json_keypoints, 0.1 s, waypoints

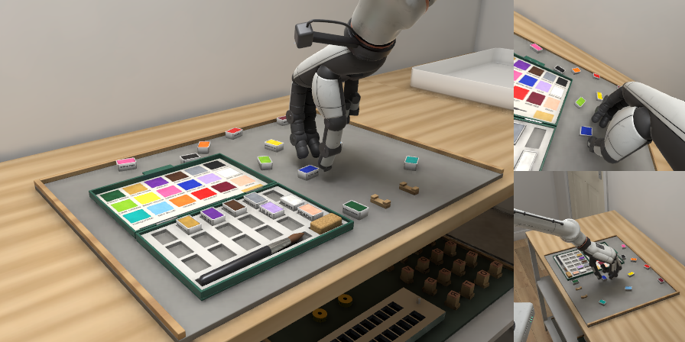R 524 233 46, 2 1 -100, 98 18 2, 30, tips 21 41 176, 34 92 178, 9 92 178, -14 57 94, -30 55 85. Base. Camera -175 458 339, 90 -17 -41, -19 -98 -1
{"arm": {"points": [522.0, 231.7, 165.9, 499.6, 228.1, 45.5, 548.6, 237.1, 46.4], "thumb": [21.1, 40.8, 176.2], "index": [33.9, 91.9, 177.8], "middle": [9.0, 92.0, 177.9], "ring": [-14.1, 56.7, 93.9], "little": [-30.5, 55.1, 84.6]}, "base": [0.0, 0.0, 0.000]}

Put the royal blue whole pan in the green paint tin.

{"arm": {"points": [520.9, 231.9, 151.8, 501.5, 228.3, 31.3, 546.2, 236.6, 32.4], "thumb": [21.1, 43.3, 176.2], "index": [33.9, 90.9, 177.8], "middle": [9.0, 90.0, 177.9], "ring": [-14.2, 56.4, 92.8], "little": [-29.5, 55.3, 84.7]}, "base": [-0.2, 0.2, 0.000]}
